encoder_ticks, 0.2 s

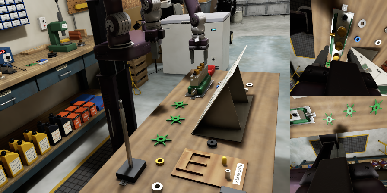R joints 16 -8 25 132 0 31 -20, 279 -250 1078, 0 0 -100, 8 -100 0, 5. L joints -24 24 34 97 0 25 114, 395 41 962, 0 0 -100, 100 1 0, 62. Torso joints 794. Base. Camera 777 -1276 1385, -45 80 -40, 89 45 -11
2225,1959,2330,3551,2050,2403,1820,5,1778,2323,2431,3152,2049,2332,3347,62,794,0,0,2048

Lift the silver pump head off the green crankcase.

2225,1960,2329,3550,2050,2403,1820,0,1777,2342,2439,3142,2049,2316,3347,62,794,0,0,2048
